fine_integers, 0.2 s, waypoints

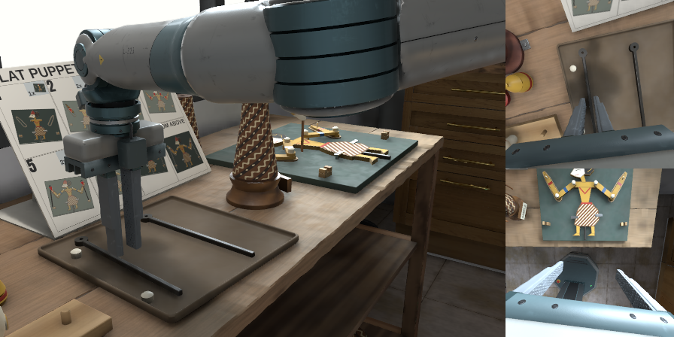R 416 -112 286, 0 0 -100, 0 -100 0, 128. L 536 636 45, 1 0 -100, 1 -100 0, 20. Base. Camera -27 1003 365, 62 -72 -31, -75 -66 0
41596,-11222,28607,31395,-7,-26,12800,53581,63568,4495,-31411,-195,-136,1988,0,0,0

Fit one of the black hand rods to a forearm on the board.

41587,-11233,28609,31404,-7,-12,12800,53581,63568,2695,-31404,-66,-113,1988,6,13,2
